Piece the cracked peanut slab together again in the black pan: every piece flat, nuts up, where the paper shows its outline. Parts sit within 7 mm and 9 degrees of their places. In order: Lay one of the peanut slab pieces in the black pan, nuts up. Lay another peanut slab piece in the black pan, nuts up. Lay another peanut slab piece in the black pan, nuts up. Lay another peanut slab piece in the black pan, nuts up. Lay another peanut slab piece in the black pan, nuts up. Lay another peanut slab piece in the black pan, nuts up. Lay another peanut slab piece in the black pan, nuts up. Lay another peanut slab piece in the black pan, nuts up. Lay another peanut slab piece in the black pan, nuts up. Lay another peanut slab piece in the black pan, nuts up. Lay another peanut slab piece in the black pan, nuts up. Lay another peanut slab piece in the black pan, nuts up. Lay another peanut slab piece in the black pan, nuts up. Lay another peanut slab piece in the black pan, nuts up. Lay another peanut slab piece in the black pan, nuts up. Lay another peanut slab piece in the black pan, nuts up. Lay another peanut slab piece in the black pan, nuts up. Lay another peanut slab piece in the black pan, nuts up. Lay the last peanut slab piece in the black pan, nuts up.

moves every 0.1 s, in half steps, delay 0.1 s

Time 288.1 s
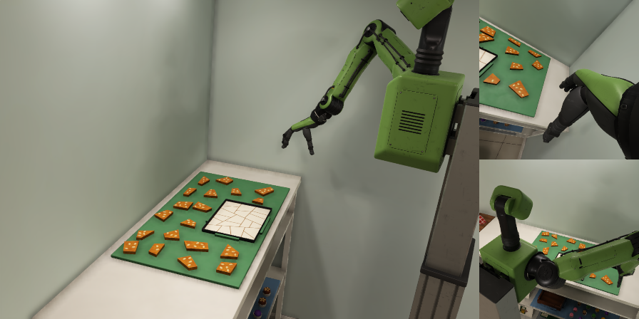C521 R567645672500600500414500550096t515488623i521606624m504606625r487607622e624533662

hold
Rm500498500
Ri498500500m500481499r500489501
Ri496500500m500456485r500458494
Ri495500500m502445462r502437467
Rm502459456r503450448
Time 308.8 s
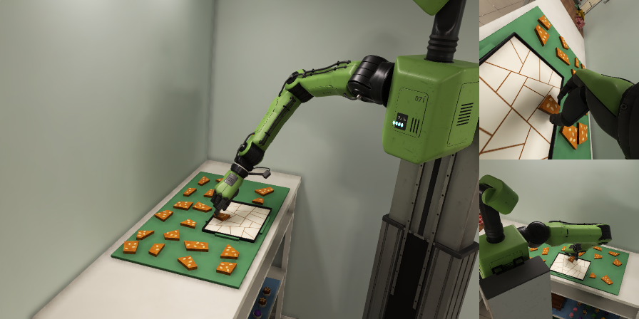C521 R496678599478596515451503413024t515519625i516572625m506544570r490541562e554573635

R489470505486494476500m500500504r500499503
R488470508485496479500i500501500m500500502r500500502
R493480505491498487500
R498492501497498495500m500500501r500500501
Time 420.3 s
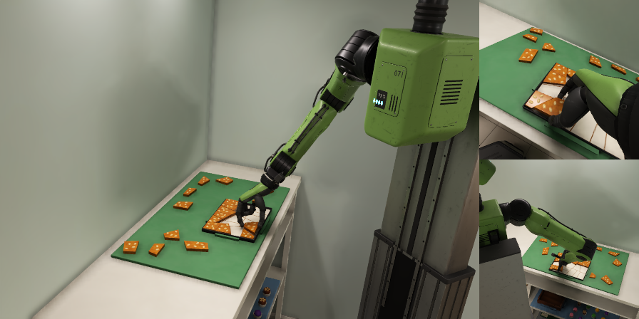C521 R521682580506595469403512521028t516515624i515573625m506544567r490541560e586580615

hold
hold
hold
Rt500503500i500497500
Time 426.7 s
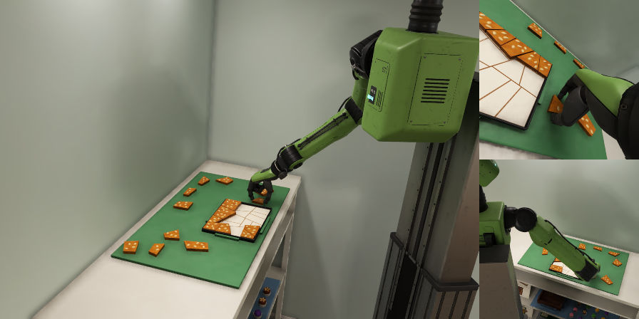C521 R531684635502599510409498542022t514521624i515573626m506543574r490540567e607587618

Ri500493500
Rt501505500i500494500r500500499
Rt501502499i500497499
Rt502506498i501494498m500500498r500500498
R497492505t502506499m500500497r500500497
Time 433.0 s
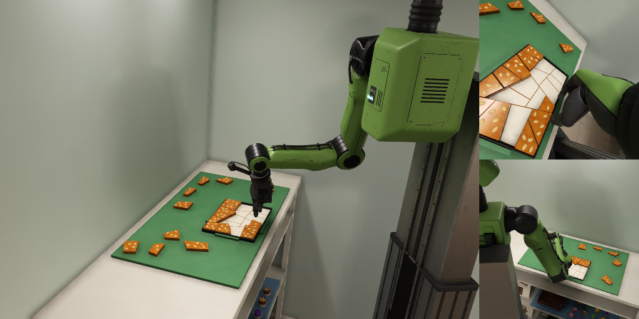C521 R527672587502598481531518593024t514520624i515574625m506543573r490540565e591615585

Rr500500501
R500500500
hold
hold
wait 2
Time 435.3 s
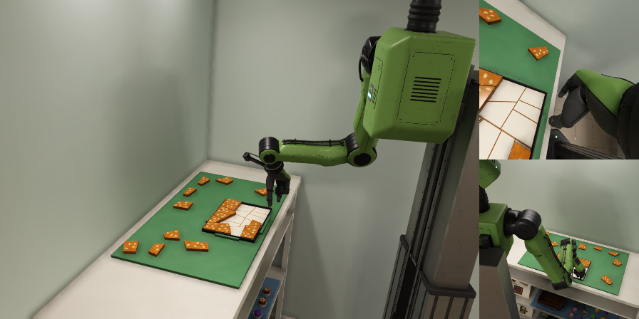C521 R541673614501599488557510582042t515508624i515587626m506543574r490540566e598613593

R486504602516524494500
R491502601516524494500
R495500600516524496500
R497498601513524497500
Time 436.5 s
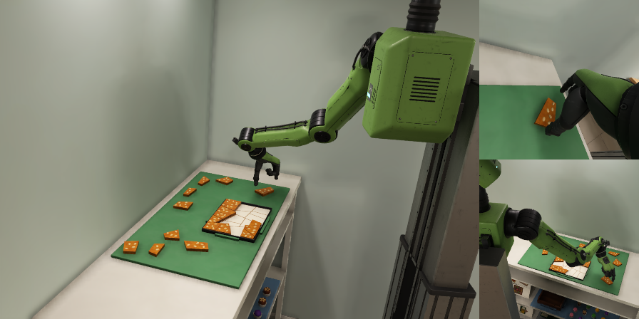C521 R538674657505600506583493556056t515498624i515595625m506543575r490540566e575601605

R500500500
hold
hold
hold
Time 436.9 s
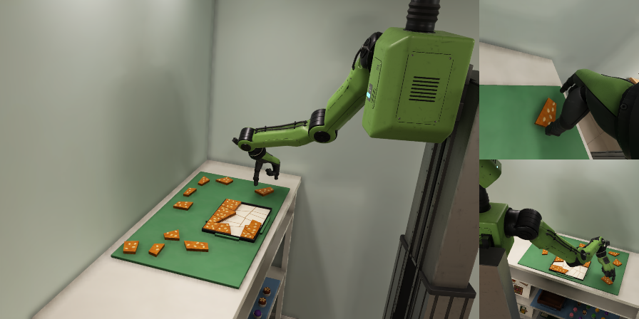C521 R538674657505600506583493556056t515498624i515595625m506543575r490540566e575601605

hold
hold
R500500500
hold
R500500500
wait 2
R500526500496500501500
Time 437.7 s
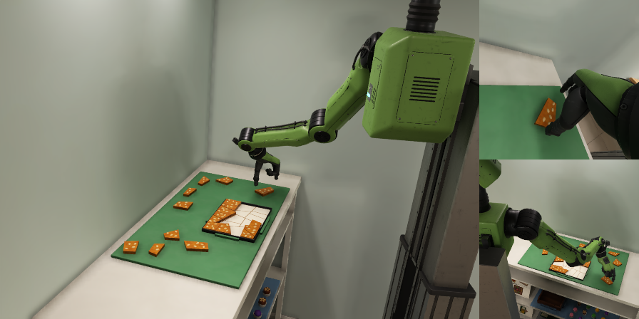C521 R538674657505600506583493556056t515498624i515595625m506543575r490540566e575601605

R500550500493500504500t500502500
R500552500492500506500t500506501i500495501m500500499r500500499
R500536500495500505500t500502500i500498500m500501500r500500501
R500518500t500505500i500496500m500500499r500500499
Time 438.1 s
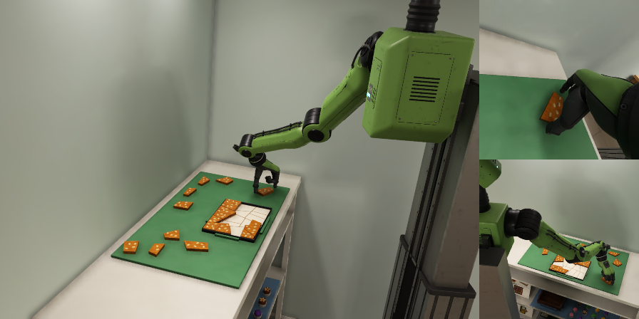C521 R538684657502600501583498556051t515502625i515592626m506543574r490540565e569600604

Rt500499500i500501500m500500501r500500501
Ri500501500
Rt501504500i500497500
Rt500504500i500497500
Rt500504500i500497500m500500499
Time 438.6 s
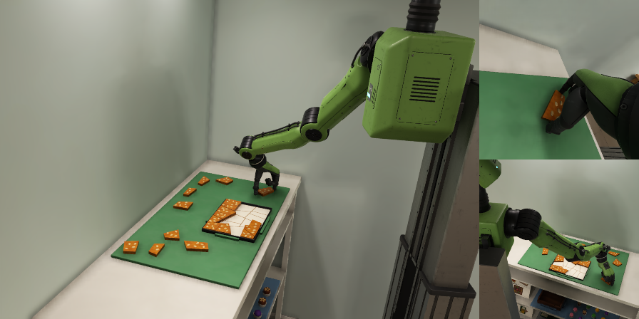C521 R538684657501600500583499556048t515504624i515590626m506543575r490540566e568600603

Rt500504500i500497500
Rt500504500
Rt500504500i500497500
Rt500502500i500499500
Rt500505500i500496500m500500498r500500497
R500496500m500500497
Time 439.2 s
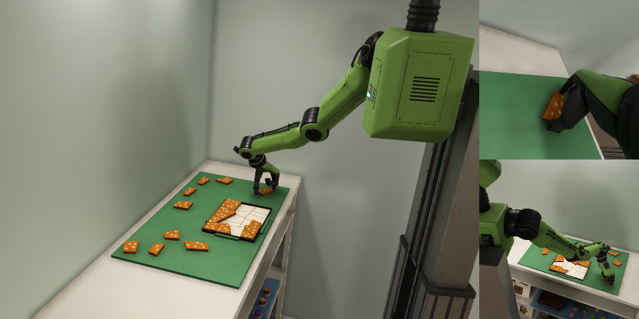C521 R538684657501600500583499556045t515505624i515588626m506543573r490540566e568600603

R500480500503500497500t500506500i500496500m500500497r500500497
R500460500505500495500i500495500m500500497r500500497
R502452499507500496500m500500497
R501454498507500496500t501505500m500500497r500501498
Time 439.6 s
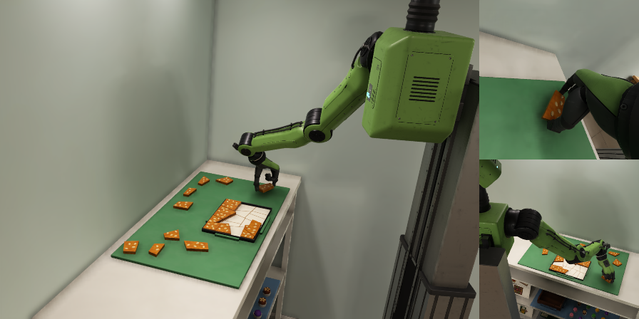C521 R538677657504600504583495556044t515507624i515587625m506543569r490540562e573601605

R501472498r500501498
R501490498
hold
hold
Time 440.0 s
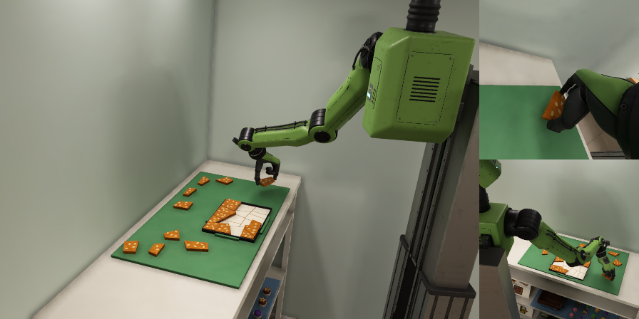C521 R538674657505600506583493556043t515507624i515587625m506543568r490541560e575601605

R500500500
B500500504
B500500511
B500500521
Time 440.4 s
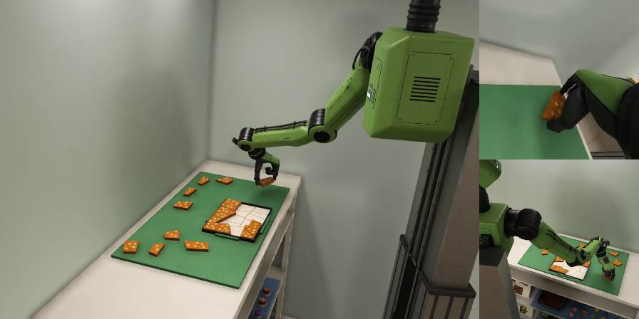C521 R536674656505600506582493557043t515507624i515587625m506543568r490541560e574601605

B500500530
R499498497 B500500537
R499498497 B500500545
B500500552
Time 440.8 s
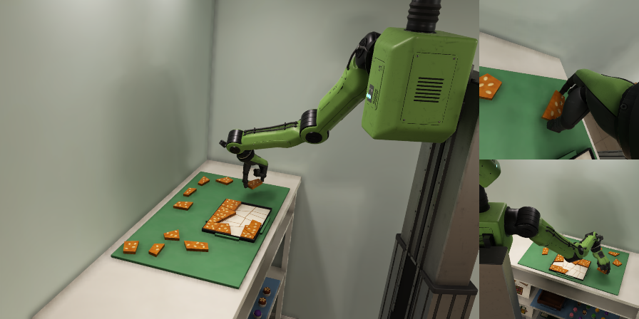C521 R521674647504600506575493565043t515507624i515587625m506543568r490541560e564601600

Rt499505500i501495500 B500500558
B500500564
R499500497 B500500569
B500500573
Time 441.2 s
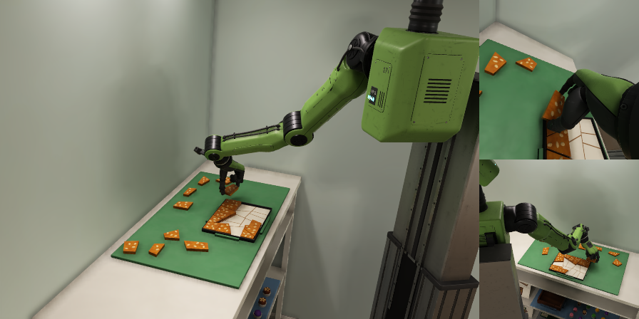C521 R497674627503600507562493578043t514507624i515587625m506543568r490541560e548601589

R499498497 B500500577
R498498499500498500500 B500500580
B500500581
B500500583
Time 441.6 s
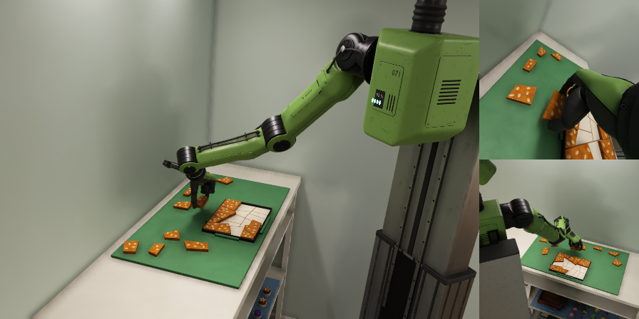C521 R473674596501600507540493591043t514507624i515587625m506543568r490541560e532601571

B500500583
B500500582
B500500580
B500500577
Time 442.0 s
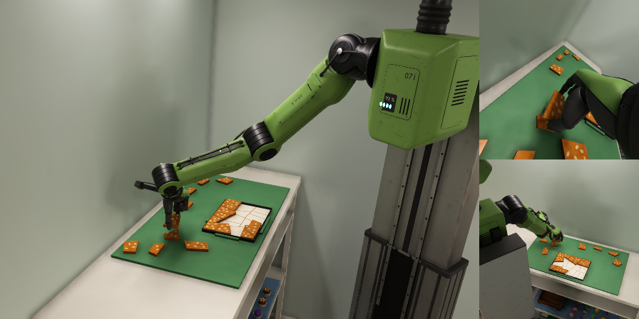C521 R457674559499600507517493598043t514507624i515587625m506543568r490541560e520601550

Rt502505500 B500500574
B500500570
B500500565
B500500558
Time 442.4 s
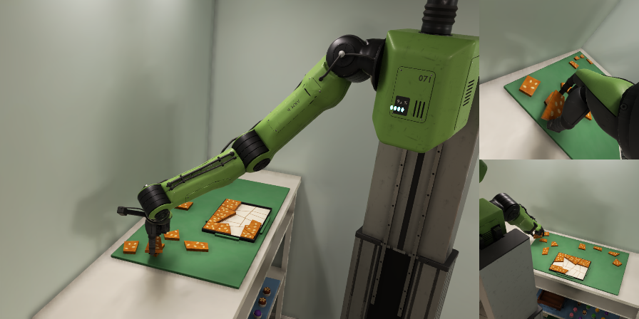C521 R451674525498600507496493600043t516507624i515587625m506543568r490541560e514601529

R501500502 B500500552
B500500545
Rt499505500 B500500538
B500500530
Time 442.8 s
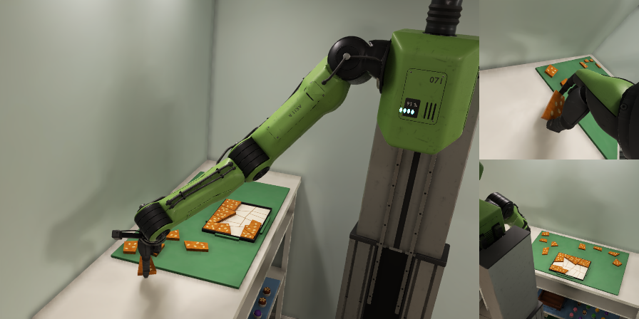C521 R451674502497600507482493598043t516507624i515587625m506543568r490541560e513601515

B500500521
R500500502 B500500512
R500500504500502502500
R500500502
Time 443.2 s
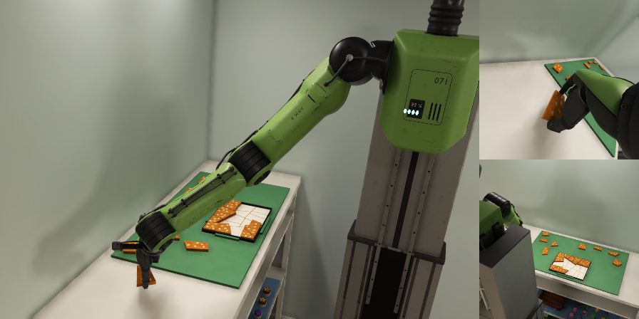C521 R451674495496600507478493597043t515507624i515587625m506543568r490541560e513601511

R500500500500500500500
hold
hold
R487500511499484506500
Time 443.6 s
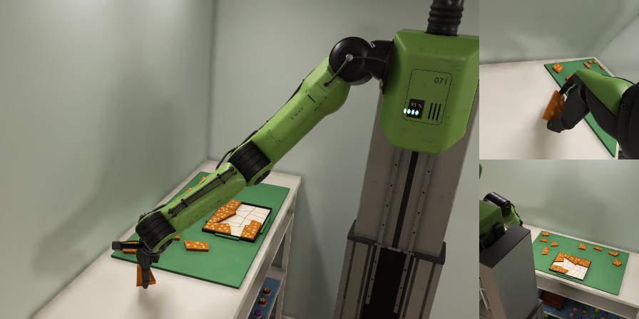C521 R451674496496600507478493597043t515507624i515587625m506543568r490541560e513601511

R476502523495470511500
R474502525495464511500
R478500518495462511500
R480498518495462511500
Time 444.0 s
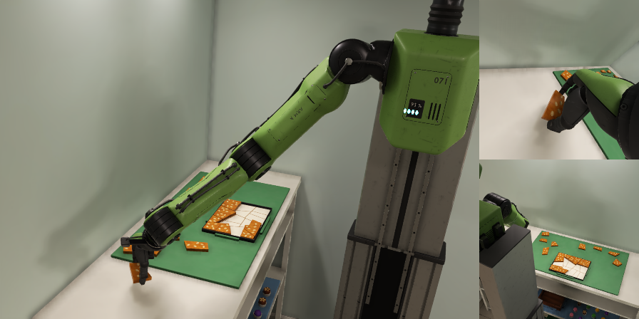C521 R446674500487599501455493589043t515507624i515587625m506543568r490541560e515602524

R486500520497462510500
R490498519499462508500
R494498517499462506500
R494498519499462506500
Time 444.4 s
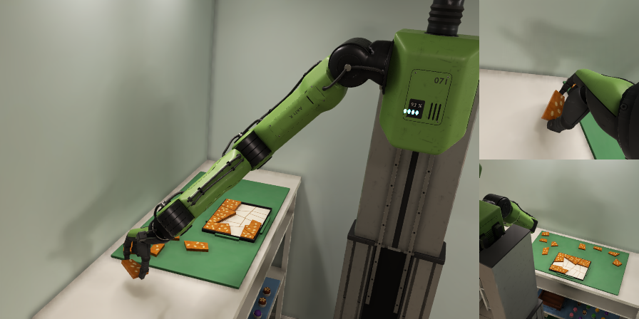C521 R443674504482598495432491573043t515507624i515587625m506543568r490541560e516599538

R498500520498462504500
R500500518500462504500
R504498518500462502500
R506500517500462502500t501505500
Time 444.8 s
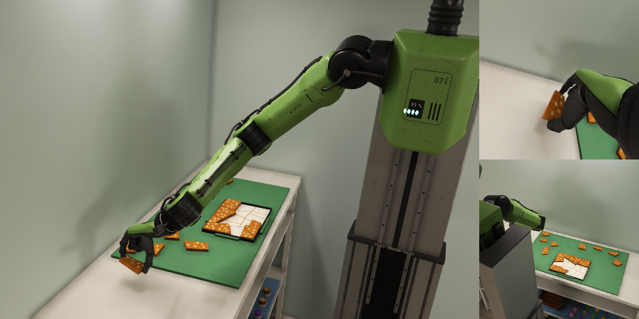C521 R443674508481598490414489550043t515507624i515587625m506543568r490541560e516593550

R506500519500460500500
R508500519500462498500
R510500519502462498500
R512502521502462496500
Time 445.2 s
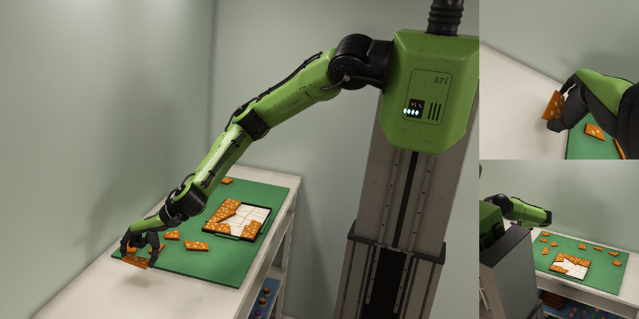C521 R444674512486598486403489523043t515507624i515587625m506543568r490541560e514585559

R514502523502462496500
R517502524501462494500
R517500524501462494500
R519500524501462492500
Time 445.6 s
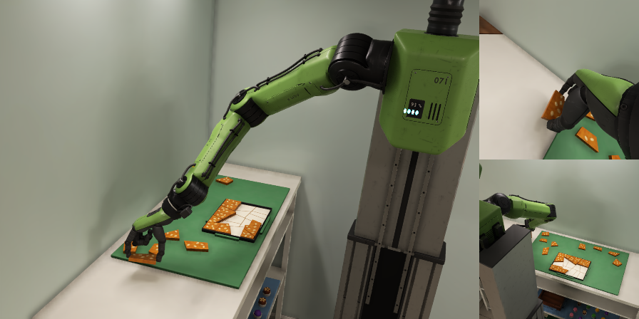C521 R448674517495599484400494494043t515507624i515587625m506543568r490541560e512577564

R521500524501462492500
R523498528501462492500
R523498530501462492500
R527498531501462492500
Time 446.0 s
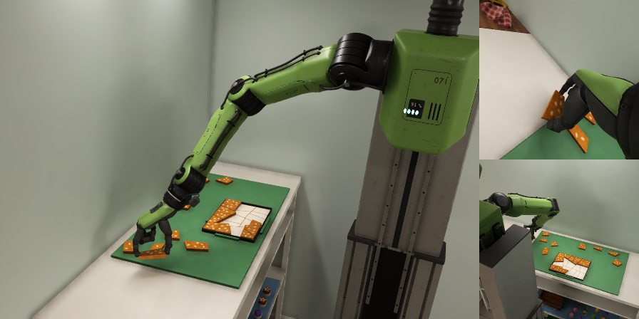C521 R453674522505599485406500466043t515507624i515587625m506543568r490541560e510571567

R530496533501462492500
R534496537501462492500
R538498540499464492500
R545498546497464492500
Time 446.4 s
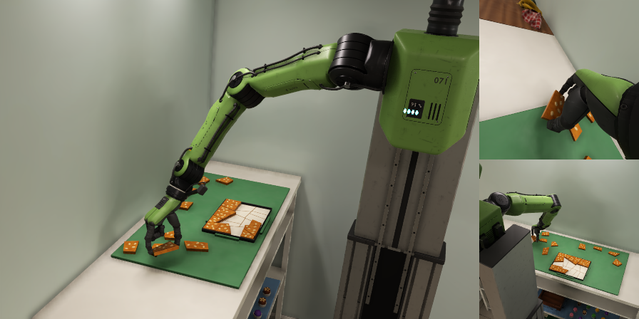C521 R461674531515598489420505441043t515507624i515587625m506543568r490541560e510566569

R550496551497462492500
R556498558495462494500
R563498564494462497500
R572500571492462499500
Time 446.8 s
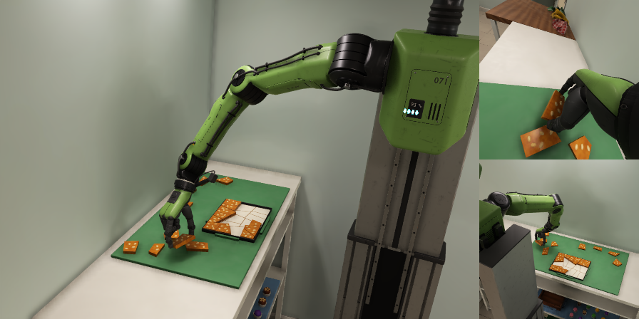C521 R471674541521597491437506422043t515507624i515587625m506543568r490541560e512565571

R578500576492464501500
R583500578490466505500
R582498576489468507500
R584496576489472509500
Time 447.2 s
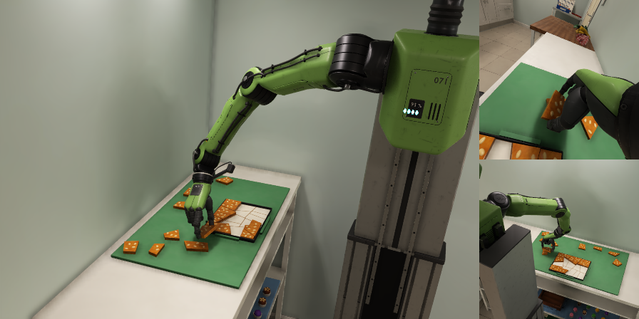C521 R490674560520597489463497407043t515507624i515587625m506543568r490541560e521567579

R586494575489474511500
R588490573488474515500
R581488566490478515500
R553490541495488509500
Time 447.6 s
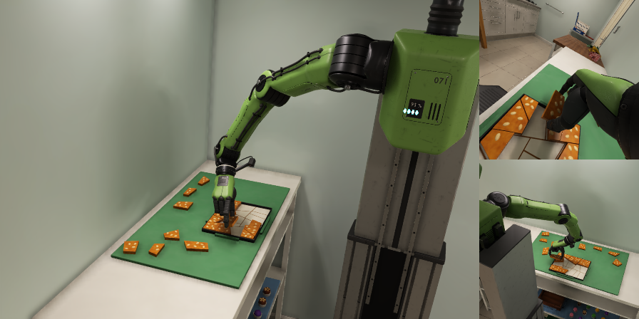C521 R508672575512598484482486403043t515507624i515587625m506543568r490541560e533569584

R517494512498496502500
R500498498
hold
hold
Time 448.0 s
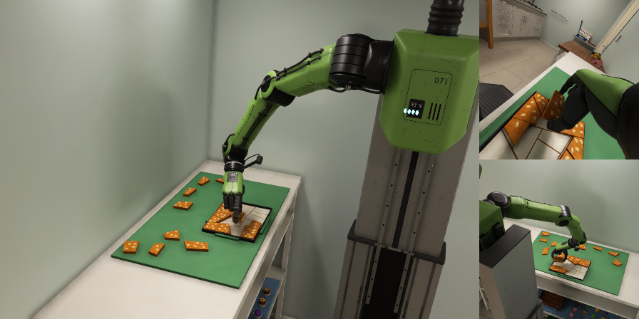C521 R510672577511598483483485403043t515507624i515587625m506543568r490541560e534569585

hold
hold
hold
hold
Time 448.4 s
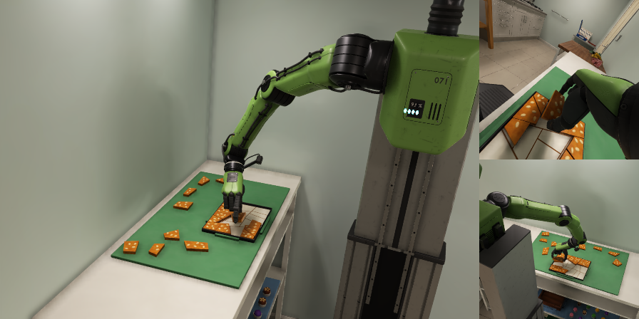C521 R510672577512598483483485403043t515507624i515587625m506543568r490541560e534569585

hold
R500528502505502512500
R503554506512502521500
R504552504510502521500
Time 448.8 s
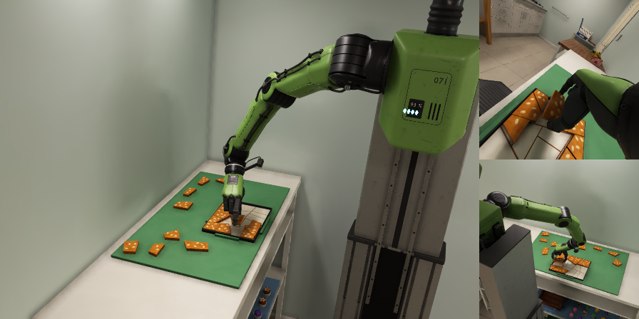C521 R510678578504599487483488402043t515507624i515587625m506543568r490541560e536572585

R502536502508502515500
R502520496
R499506492
R499500492
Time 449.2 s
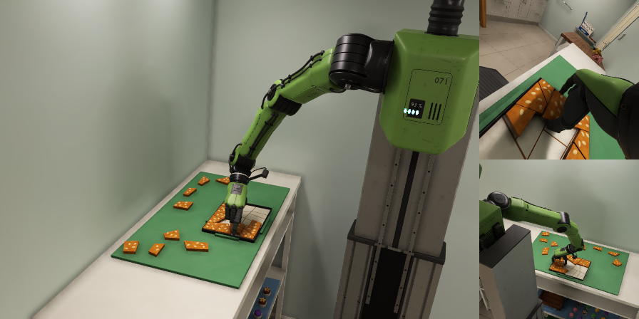C521 R510682578497600491483490402043t515507624i515586625m506543568r490541560e539575584

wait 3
R500500496498500500500t500504500i500497500
Rt500501500i500499500
Rt500499500i500501500
Rt500498500i500502500
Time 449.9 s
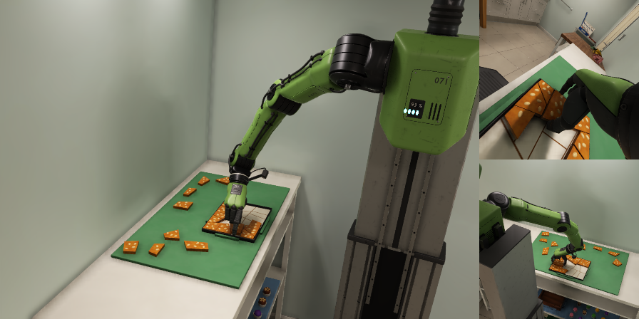C521 R510682577497599490484490402045t515505624i515586625m506543568r490541560e539575584

R500496498500500498500t500497500i500504500
R498480500497498492500t500496500i500504500
R498462502495496486500i500504500m500500503r500499503
R498452502492498483500m500500505r500499504
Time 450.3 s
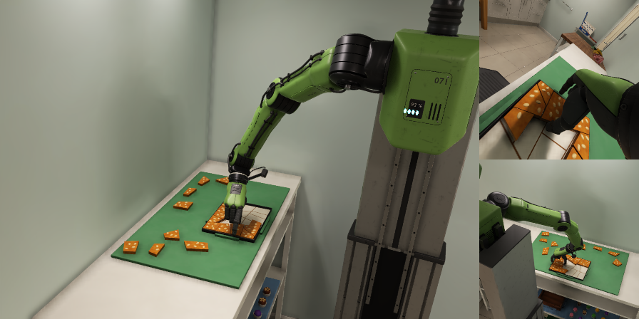C521 R510680577501599489484490402050t515502624i515591625m506543568r490541560e536572585

R498454502490498483500m500500505r500499505
R500470500493500489500
Rm500500502r500500502
R500498500
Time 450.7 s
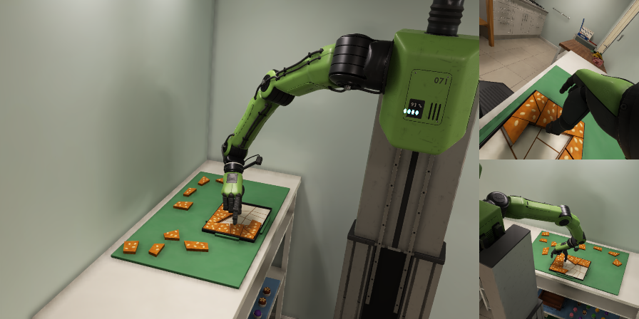C521 R510672577512598484484486402052t515501624i515592625m506543573r490540565e533568585

hold
hold
hold
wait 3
B500500506
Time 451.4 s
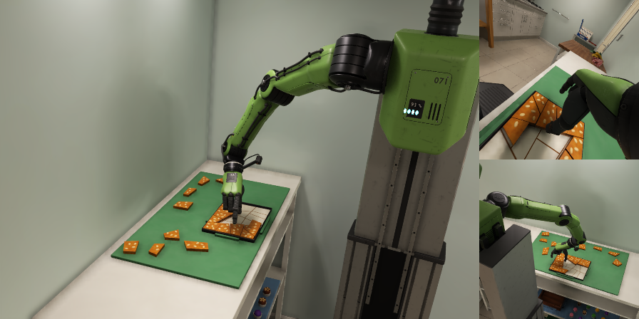C521 R510672577511598484484486402052t515501624i515592625m506543574r490540565e533569585

B500500520
B500500537
R500500496 B500500548
B500500547
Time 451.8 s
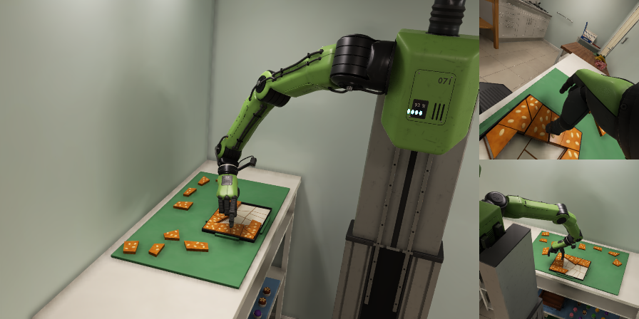C521 R504672567513598485493486401052t515501624i515592625m506543574r490540565e527569577

B500500535
B500500516
hold
R502500504
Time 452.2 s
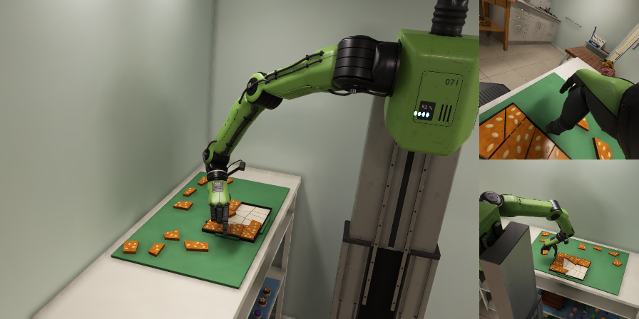C521 R501672559514598486500486401052t515501624i515592625m506543574r490540566e523568571

hold
hold
hold
R461502488504502504500t500503500i500498500
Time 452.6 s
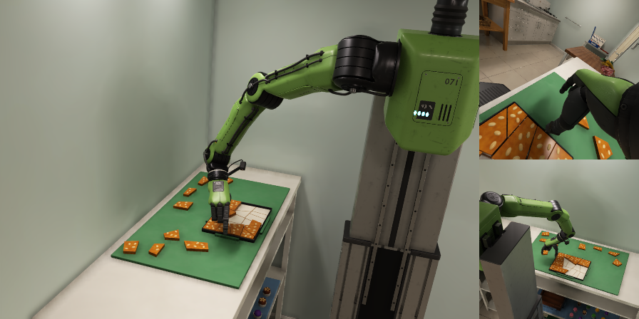C521 R501672560514598486499486401052t515501624i515592625m506543574r490540566e523569572

R423506476508506508500t500507501i500494501m500500499r500500499
R406506467509508511500t500505500i500497500m500500501r500500501
R408506469509510513500t500504500i500497500m499500500r500500501
R408504469509510515500t500504500i500497500m500500498r500501498
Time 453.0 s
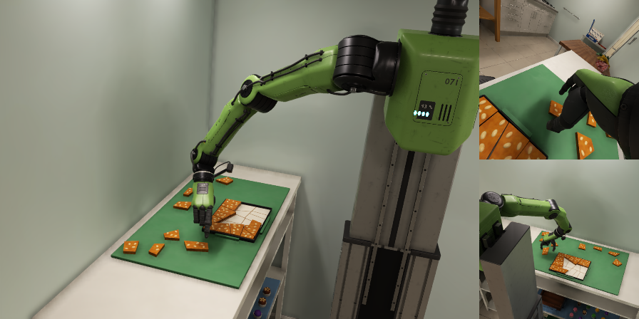C521 R482673554506599492494492400044t515507624i515588626m506543574r490540566e517571566

R410502469509512517500t500499500i500499500m500501500r500501500
R410504467509514519500m500500501r500500501
R410504467509516521500
R410504467509516521500
